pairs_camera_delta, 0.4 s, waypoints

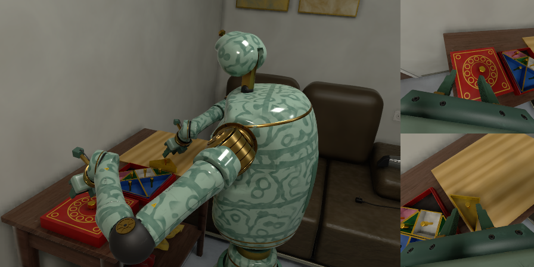R -140 89 1562, -48 51 72, 73 -23 64, 40. L -368 180 1073, -53 45 72, 72 -21 67, 50. Base. Camera 1529, 6 -93 -37

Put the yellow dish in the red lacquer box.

R: position x=-12 y=+10 z=+23 | L: position x=+0 y=+0 z=+0 | base forward=+0 left=+0 turn_left=+0.0
